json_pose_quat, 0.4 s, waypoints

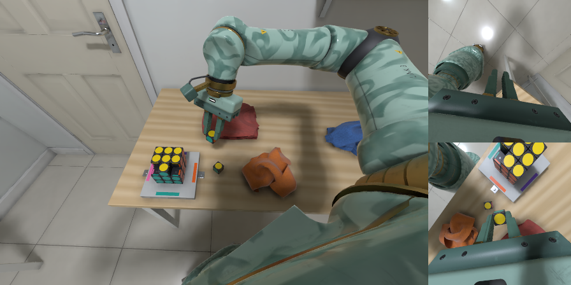R 445 -170 143, -9 22 -97, 92 40 0, 26. L 373 311 183, -1 0 -100, 100 -8 -1, 12. Base. Head -30 52. Camera 203 -38 451, 53 -31 -79, -50 -87 0
{"right": {"position": [0.445, -0.170, 0.143], "rotation": [0.098, -0.546, -0.830, -0.067], "gripper": 0.026}, "left": {"position": [0.373, 0.311, 0.183], "rotation": [0.004, -0.735, -0.678, 0.002], "gripper": 0.012}, "base": [0.000, 0.000, 0.000], "head": [-0.522, 0.909]}

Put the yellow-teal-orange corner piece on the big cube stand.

{"right": {"position": [0.419, -0.065, 0.156], "rotation": [0.114, -0.346, -0.930, -0.044], "gripper": 0.000}, "left": {"position": [0.373, 0.311, 0.182], "rotation": [0.004, -0.735, -0.678, 0.003]}}
